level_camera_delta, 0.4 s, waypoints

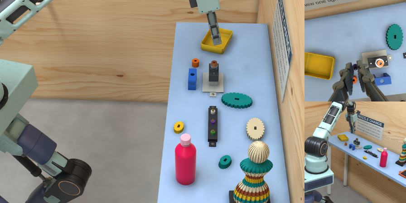R 152 875 1177, 22 98 1, 1 0 -100, 11. Base. Camera 1723, -3 69 72, 100 5 0

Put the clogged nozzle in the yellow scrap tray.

R514545624502489454489 B500500500
